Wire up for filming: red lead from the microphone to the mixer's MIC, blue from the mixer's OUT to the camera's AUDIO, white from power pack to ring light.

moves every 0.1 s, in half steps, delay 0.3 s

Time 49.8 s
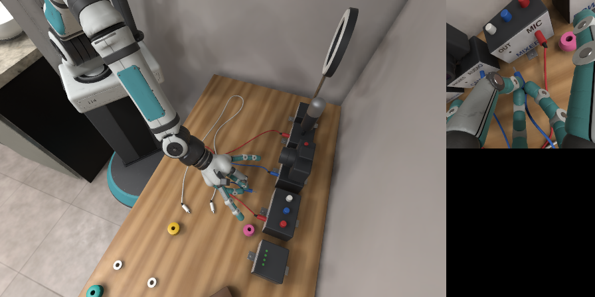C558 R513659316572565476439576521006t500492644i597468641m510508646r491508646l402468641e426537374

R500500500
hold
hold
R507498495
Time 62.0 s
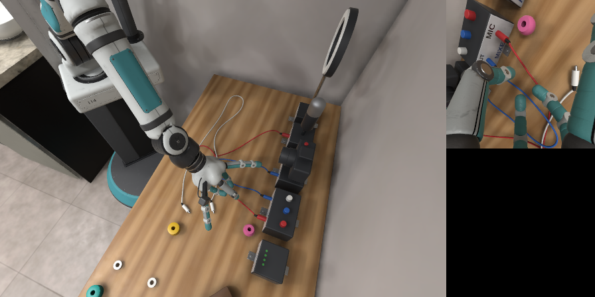C558 R502657311556580477450554568036t500474647i612463629m515521647r484521647l388463629e420532375

R451508498475520511500
R458510497478518506500
R464516498483516502500
R474522498488514497500
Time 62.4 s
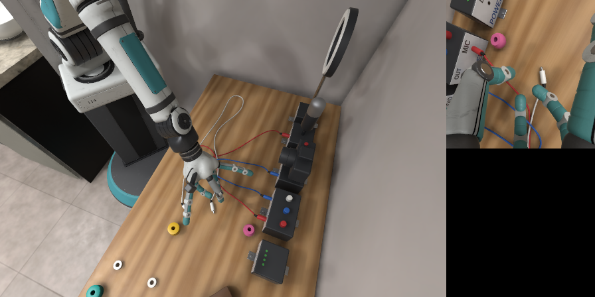C558 R492657309538580454455559566036t500474647i613463629m515521647r484521647l388463629e419529382

R484528499493510494500
R492530500497506493500
R496520501
R498506502
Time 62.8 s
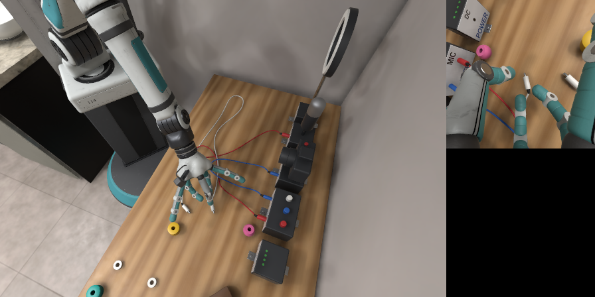C558 R485661308532574441462567564036t500474647i613463629m515521647r484521647l388463629e421529382

R498500502500502500500
R498498502
hold
hold
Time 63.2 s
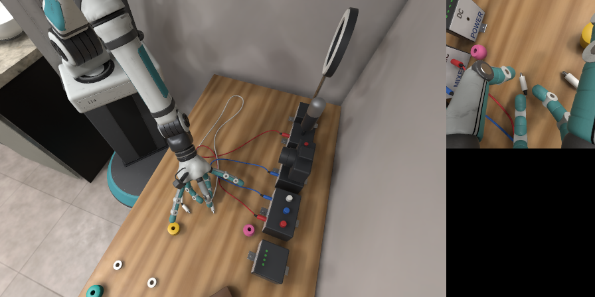C558 R485665308533573440465568564036t500474647i613463629m515521647r484521647l388463629e424532380

R502506498500506500500
R511516498500514500500
R515522499500518500500
R512522503500520500500
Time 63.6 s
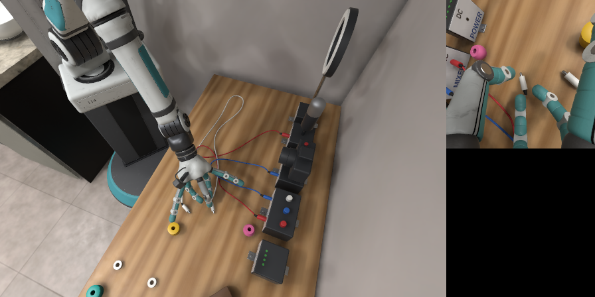C558 R485665308532573440466568565036t500474647i613463629m515521647r484521647l388463629e424532380

R508518502500518500500
R506514501500514500500
R502512500500508500500
R500508502t500501500m499499500r501498500
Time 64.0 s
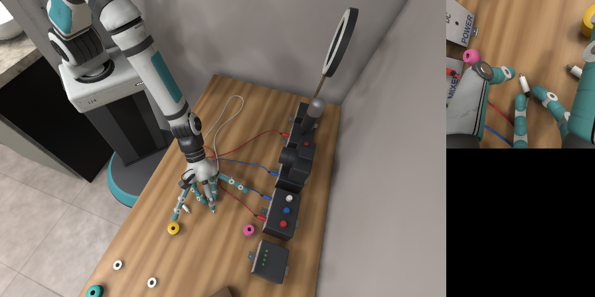C558 R488670308524573436474568569036t500474647i613463629m515521647r484521647l388463629e430536380

R497506503t500505500m497496500r503496500
R495506503t500508500m495494500r505494500
R495504503t500510500m493493500r507493500
R496504501t500511500m493492500r507492500
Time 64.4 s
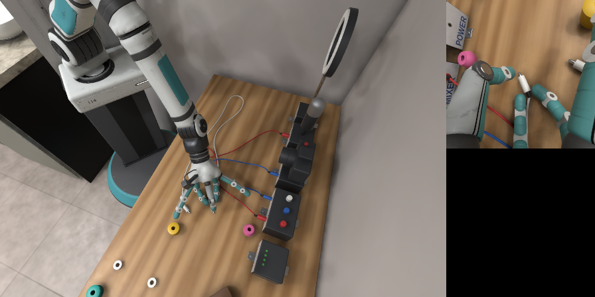C558 R489672308520573435478568570034t500474647i613463629m515520647r485520647l388463629e433539379

R498504502t500503499i499500501m498498499r503498499l500500501
R498502500t500504498i495502504m496497498r504497498l502501502
R498494500t500505498i494502505m495497498r505497498l505502504
R498486500i494502505r505497498l507502506
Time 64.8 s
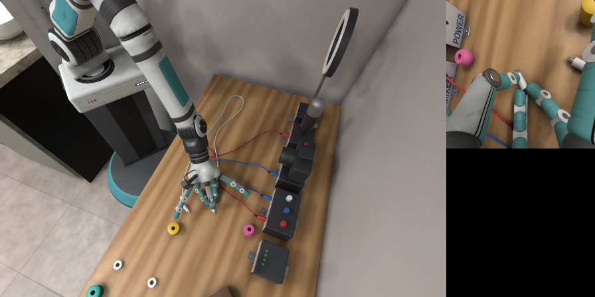C558 R488673308520574435478568570015t500485647i613463629m510512647r490512647l388463629e433539379

R498476500t500503499i495502504l504501504
R498470502i495502504l501500501
R498468502i494502504r505498498
R498470502i495501504
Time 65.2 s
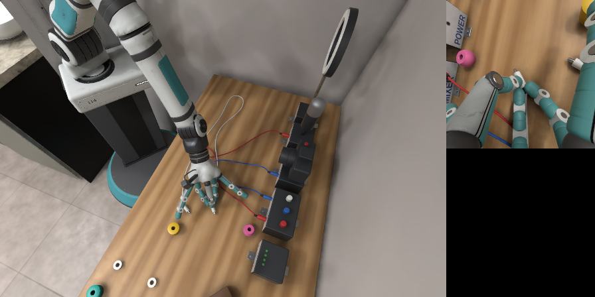C558 R489673308520573435478568570008t500491645i607465634m510509646r491509647l394466635e433539379

R498476500i495501503
R498482500i496501503
Rl501500501
hold
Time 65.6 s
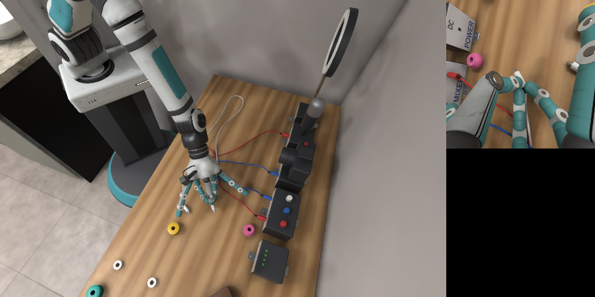C558 R489666308521573435478568570006t500491644i601467639m509508646r491508646l395466636e430535382

hold
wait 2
R500484492499492504500
R502472482500480508500
R505468468502470511500
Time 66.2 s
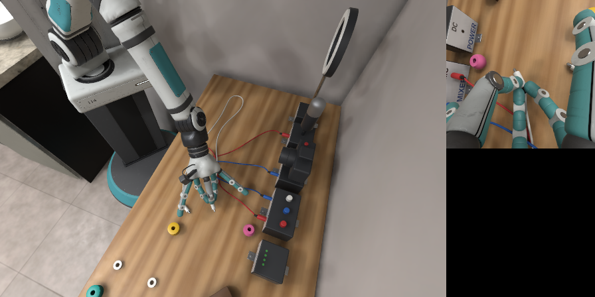C558 R489665308520573435478568570006t500492644i597468641m510508646r491508646l396466637e429534382

R509474459501464513500
R515482440507460506500
R517490430513462497500
R510496443511474494500
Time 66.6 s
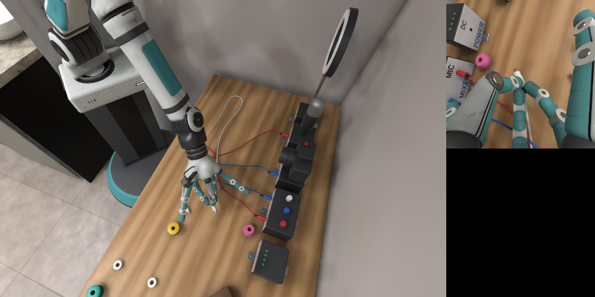C558 R489661306524574438468567567006t500492644i597468641m510508646r491508646l396466637e425532381

R506498464508486493500
R507496479506492491500
R504500480504494491500
R505502478504494491500
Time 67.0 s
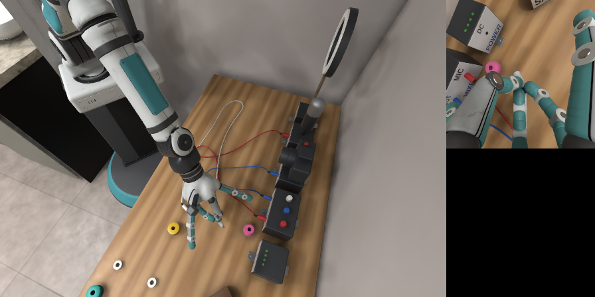C558 R493659292538579451448562559006t500491644i597468641m509508646r491508646l396466637e422535373

R505502478504494491500
R502502480504494491500
R502502480504494491500
R503504478504490493500
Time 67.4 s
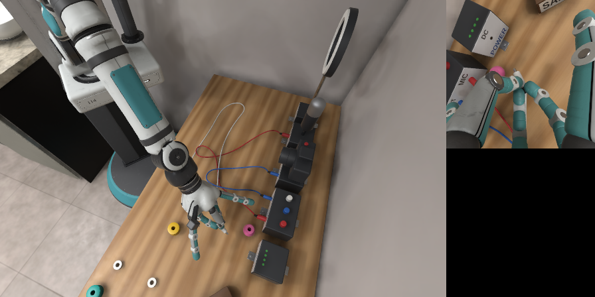C558 R495659288544579457448562559006t500491644i597468641m509508646r491508646l396466637e421537369

R511508468497476495500
R517514461489460496500
R522516466485456495500
R524514474482462496500
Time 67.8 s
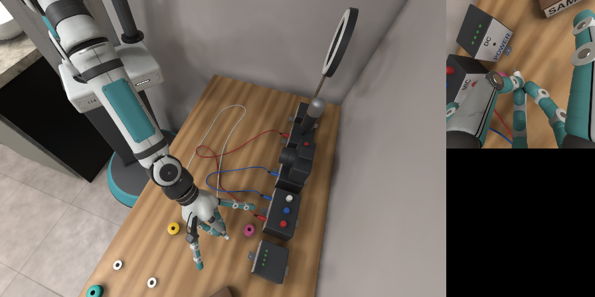C558 R497660283552577462449563558006t500491644i597468641m509508646r491508646l396466637e421540365

R526512483484472497500
R525512487489480496500
R514506493495490497500
R502500498
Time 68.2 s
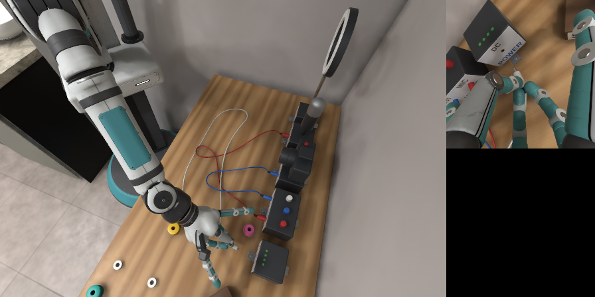C558 R502664276563572472437569535006t500491644i597468641m509508646r491508646l396466637e421549356

hold
hold
hold
R507500497
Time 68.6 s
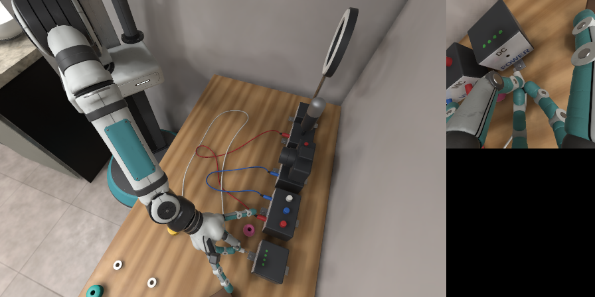C558 R506666274567570474435572526006t500491644i597468641m509508646r491508646l396466637e423553354

R516500493
R520500492
R518500494
R513498495
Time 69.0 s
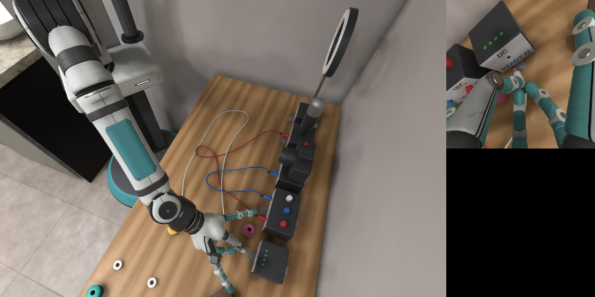C558 R507666274567570474435572526006t500491644i597468641m509508646r491508646l396466637e423553354

R511496496498500500500
R506498499
R504498499
R505498497499498496500
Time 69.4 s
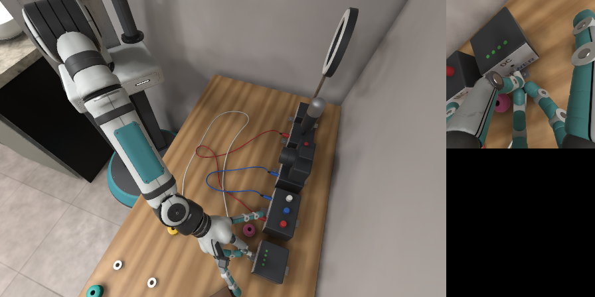C558 R511666272567570474435572526006t500491644i597468641m509508646r491508646l396466637e425556353

R505496497
R507494497499500496500
R509492498
Rm495498498r504497498
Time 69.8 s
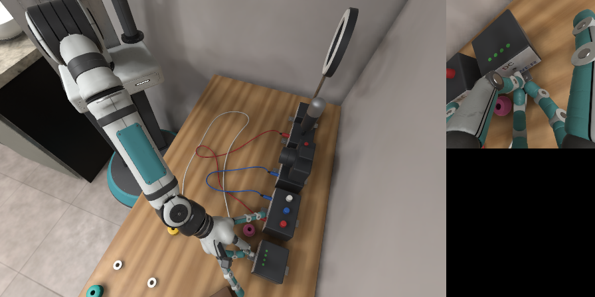C558 R512666272568569474436573525006t500491644i597468641m510508646r491509646l396466637e426557353

R506494499
R506496499
hold
hold
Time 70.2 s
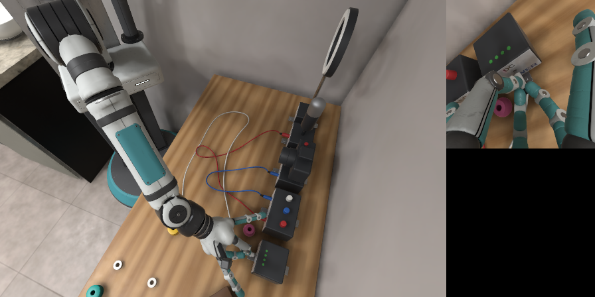C558 R513666272568568474437573525008t500491644i597468641m510510647r491510647l396466637e426557353

R500496502
R495496505
R488496508
R482496508
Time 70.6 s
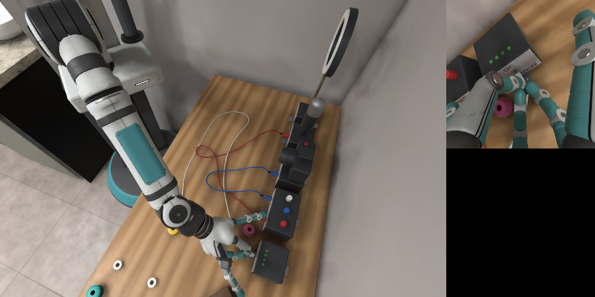C558 R513665272568568474437573525008t500491644i597468641m510510647r491510647l396466637e426557353

R478498507
R482498506
hold
hold
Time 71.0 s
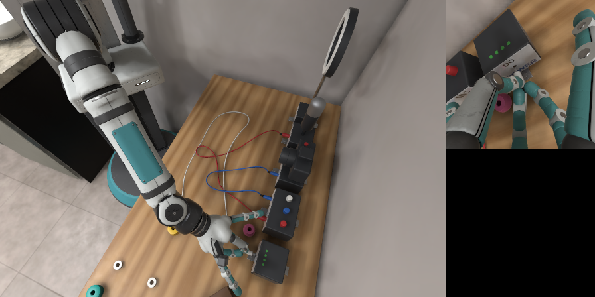C558 R511665273569568474437574524006t500491644i597468641m509508646r491508646l396466637e425556353

hold
R501498496
R506496493
R508496493
R507498497
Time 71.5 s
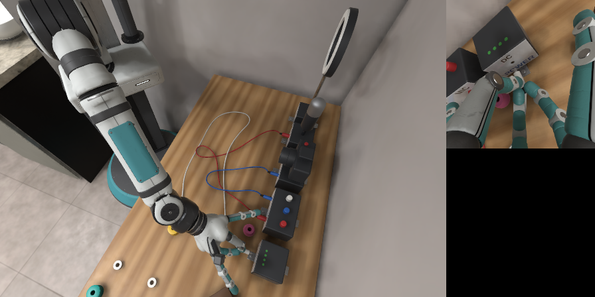C558 R509665273569568474437574524006t500492644i597468641m509508646r491508646l396466637e424555353

R507498497
R506498499
R506498499498500498500
R506498499
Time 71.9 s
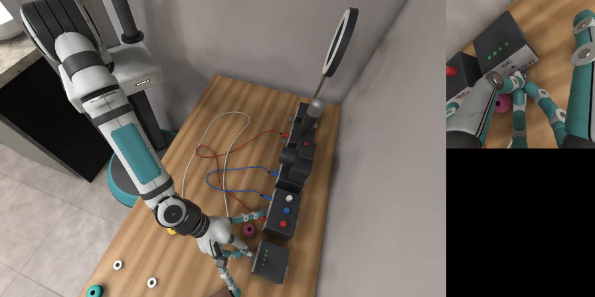C558 R511665272569568474437574524006t500492644i597468641m509508646r491508646l396466637e424556353

R506496499
R509496498
hold
hold
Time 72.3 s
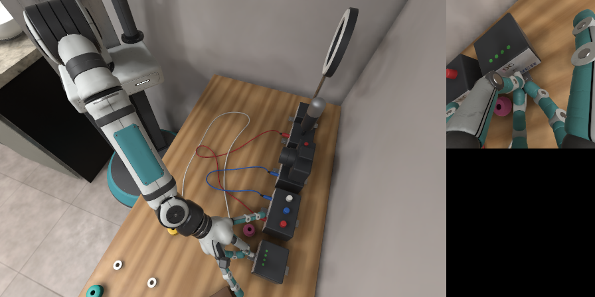C558 R512665272569567473437574524006t500492644i597468641m509508646r491508646l396466637e425557353

hold
R502496502495500487500
R501496504491500476500t500501499i501500499m495497497r505496497
R497498503488500469500l499500499
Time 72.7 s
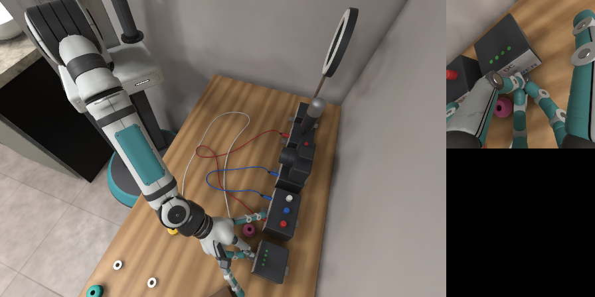C558 R513665271569567473437574524007t500492644i597468641m509509647r491509647l396466637e425557353

R498498502487500466500t500501500i502499498
R498500500486500468500
R498500498489500473500t500501500i501500499m494495497r506496497l501501501
R507496495492500480500t500502499i499501501l504501503
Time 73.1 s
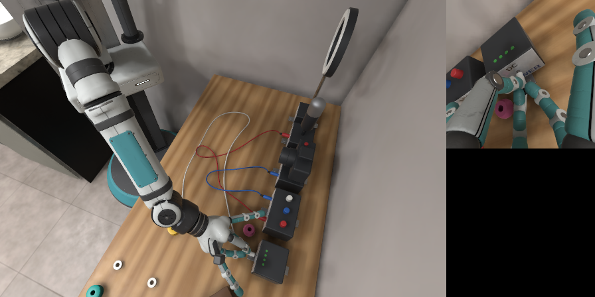C558 R513665272577556470448583520007t500492644i598468641m510510647r491509647l396466637e424558351

R518494494t500503498i497501502m493494496r507495496l505502503
R522490493t500503498i496501503m493494495r508494495
Rt500503498i495502503m492494495l504501503
Rt500502499i494502503l507502504
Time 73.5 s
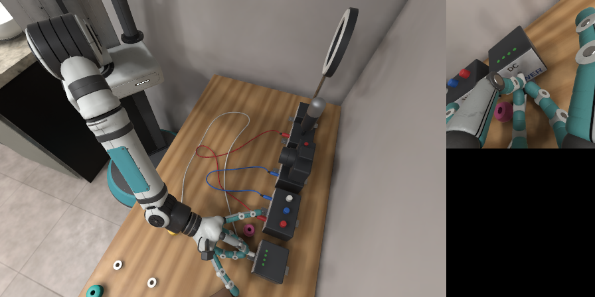C558 R512666272586539467464592515006t500493644i599468639m510509647r490508647l397466637e424563348

Ri495502503l506502504
Ri496501502l502501501
Rl502501501
hold
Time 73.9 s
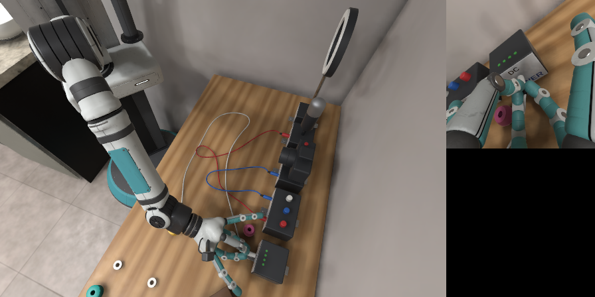C558 R513665271586538466464592514003t500496642i595469642m510507645r490506646l401468640e424563348

R512498501l502501501
R510500502l502501501
R516498501i499500500l502501501
R521496498l502500501
R521494496l502500501
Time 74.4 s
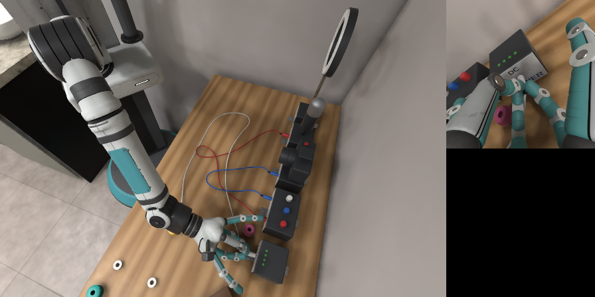C558 R513665271586538466464592514002t500496642i590471645m510506645r490506645l407470644e424563348

hold
Rt500499501m492499498r507499498
Ri501500500m494498498r506499498
Rt500501499r506497497
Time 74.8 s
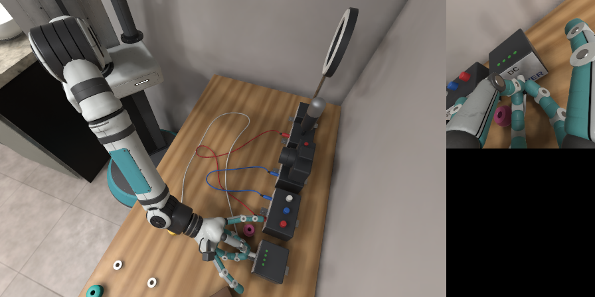C558 R514666271586538466465592514001t500497642i589471645m511505644r490504645l409470645e425564348

R497494503t500500499i502500499r505498497l499500499
R498492502t500494501i509497495m498503499r502503499l491497495
R496490501t500486504i513496492m503510501r496510501l487496492
R494488501t500483505i518494488m506513502r494513502l487496492
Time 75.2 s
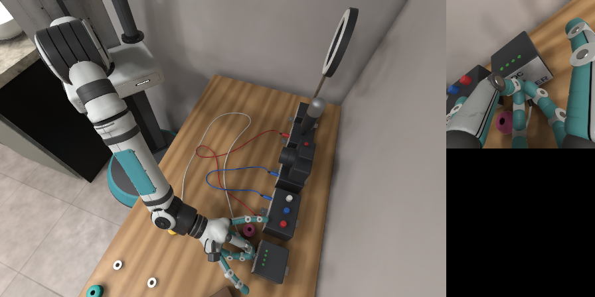C558 R517665271587537467465593514000t500496642i590471645m508505645r493505645l410470645e426565348

R491486502t500487503i515495489l488496491
R489482504i511496491l489496491
R485478505
R482476506
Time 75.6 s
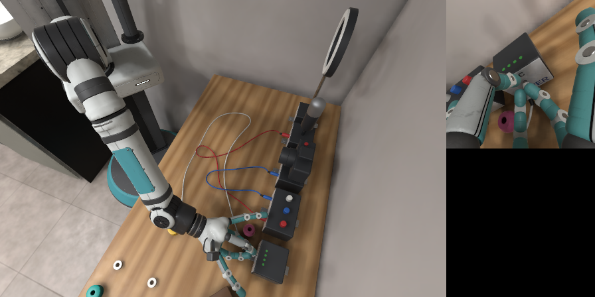C558 R516664271587537467465593514010t500487644i599468639m508510645r492510645l401468640e425563349

R479480510l498500498
R477482509
R477486509l499500499
R480488506
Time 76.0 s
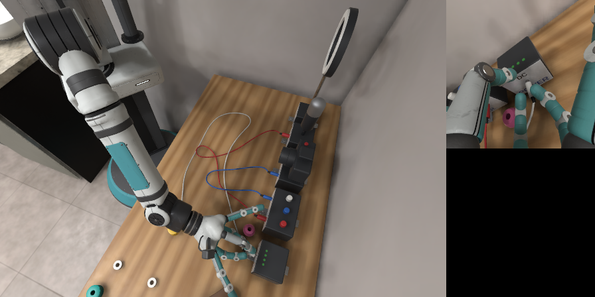C558 R513660272587537466465593514029t500477646i612463629m514518647r487518647l389463630e423560350

R485494505
hold
hold
hold
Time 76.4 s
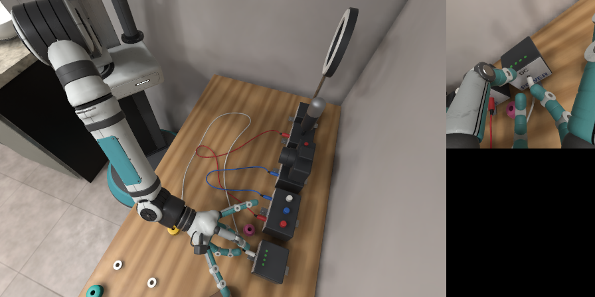C558 R509657274587537466465593514030t500477646i613463629m514518647r487518647l387463629e421556351

R506502499504500511500m499500500r501499500
R513506497509500523500t500504498i498501502m497497498r502497498l503501503
R515504495512500529500t500501500i501500500m499500500r500499500l500500501
R513504495512500531500
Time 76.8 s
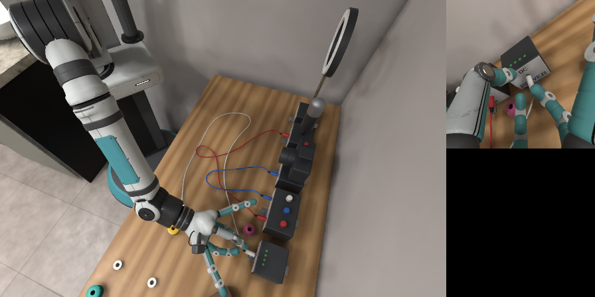C558 R509658274586538467464592514030t500477646i613463629m514518647r487518647l387463629e421555351

R513502495511500527500i501500500m501501501
R510504494507500522500
R507504495505500515500l499500499
R506506499504500511500
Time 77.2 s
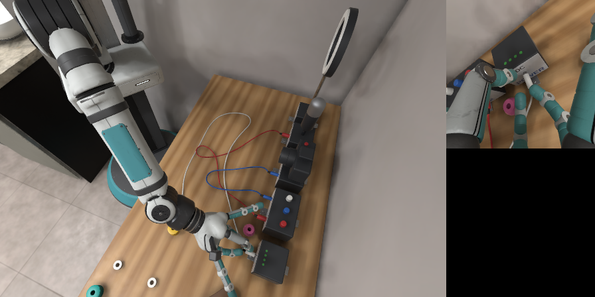C558 R512660273576558471446581521027t500478646i614463628m512518646r487517647l388464630e423554353

R502512500l498499498
R498518500
R496518499i502499498
R498516502l499500499
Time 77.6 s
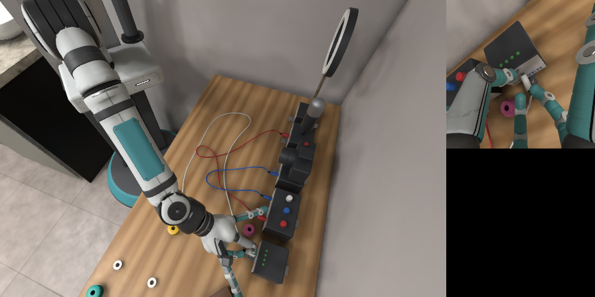C558 R514661272570566473438575524028t500478646i612464630m513518647r487517647l389464631e425555354

R498510502
R498506502t500501500i500500499m499499500r501499500
R496502501t500505500m497496500r504496500
R496502501t500508500m495493500r505493500
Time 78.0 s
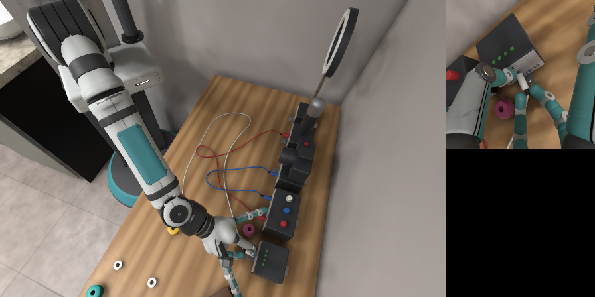C558 R514666272569567473437574524028t500478646i612463630m513518647r487517647l387463629e426557353

R496500501t500510500m494492500r504496500
Rt500505500i501500500m500500499r504495499
Rt500503500m499499499r503497499
R500494502t500503498i499500501m496495497r505495497l502501502
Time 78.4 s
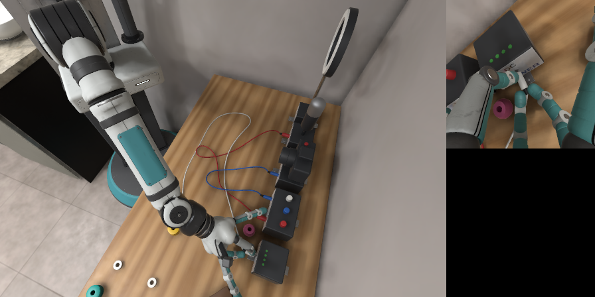C558 R514667272569567473437574524020t500482646i612464629m511515647r489515647l387464629e426558352

R500492500i494502505m494494498l505502505
R502492498i494502505l506502505
R502492498500500500500t500501499i494502505l506502505
Ri494502505l505501504
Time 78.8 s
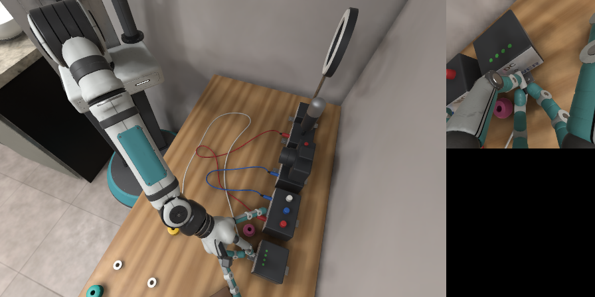C558 R514667272569567473437574524012t500489646i612464630m510513647r491511647l388464630e426558352

Ri494502505m496495497l506502504
Ri494502504l505501504
Ri495502504l504501503
R502496500497500493500t500503498i496501503m494493495r506495496l504501502
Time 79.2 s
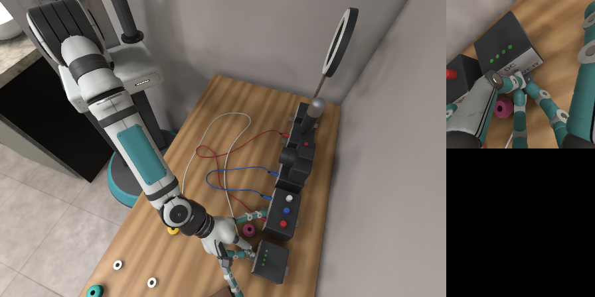C558 R514666272569567473437574524010t500491644i606466635m509512648r490511647l394466635e426558353

R500492502494500482500t500505497i494502503m493492494r507493495l502501501
R496490501490500471500t500502499i497501502m494494496r506495496l503501502
R496494499487500466500t500499501m495496497r505497498l504501502
R496500499487500466500i501500499l502500501
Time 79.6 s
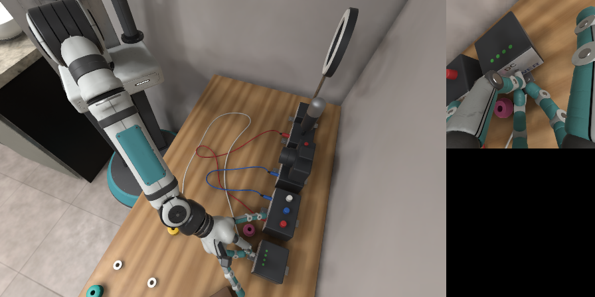C558 R514666272570566473438575524009t500491644i600468640m510512647r490510647l400467639e426558353

R496502499488500471500i502499499l499500499
R500500498489500477500i503499498l497499498
R511496494493500486500r505499498l497499498
R520494492
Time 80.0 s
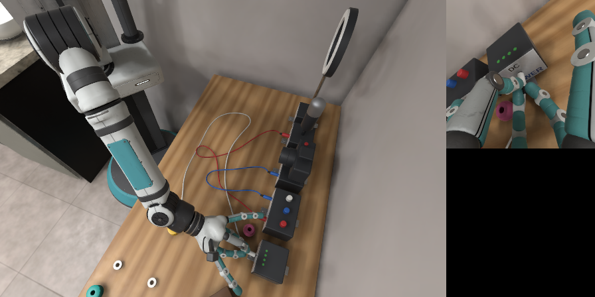C558 R513665272582548469455588518006t500493643i597469641m509510646r490507646l404469641e424560350

R520492494i501500499
Rl499500499
hold
hold
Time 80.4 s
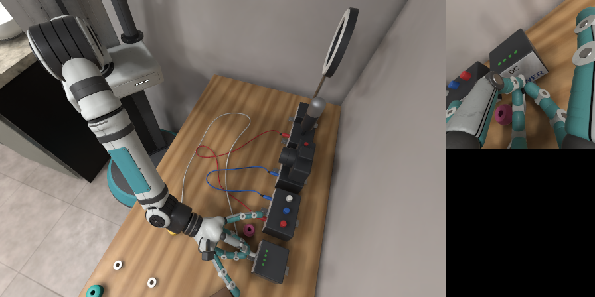C558 R513665272586539466464592514006t500493644i600468640m509509645r490507645l401468639e424563348

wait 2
R515498499
R513500499
R517500498
R522496494
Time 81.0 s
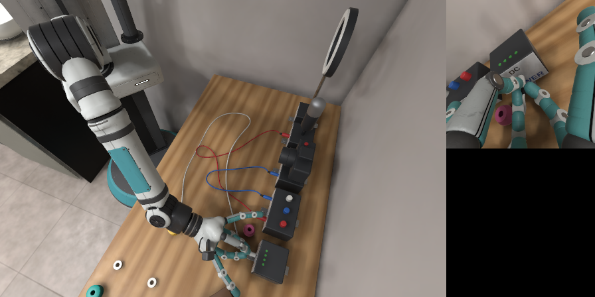C558 R513665272586539466464592514005t500493644i600468639m509508645r490507645l400468639e424563348

hold
hold
hold
hold
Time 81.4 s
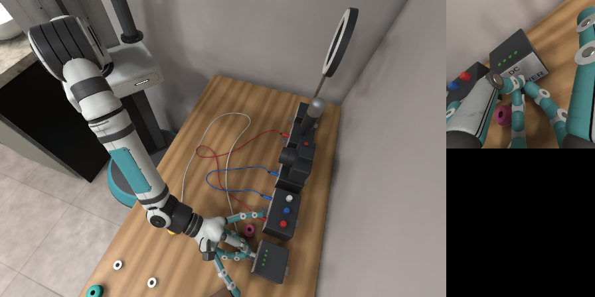C558 R513665272586539466464592514005t500493644i600468639m510508645r490506644l400468639e425563348

R517500498
R515502497
R519500496
R522498494
hold
R521498496
hold
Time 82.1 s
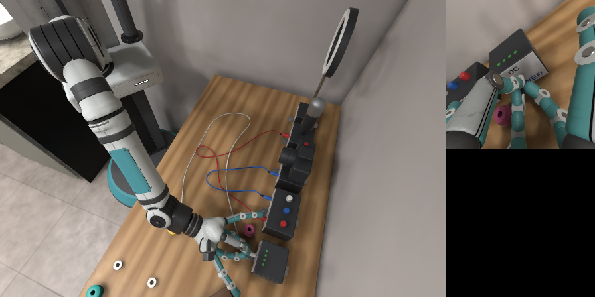C558 R513666271586539466464592514005t500492644i600468639m510507644r489505644l400468639e425564348

hold
R519500498
R517502498
R519502496
R522500494
R523496497
hold
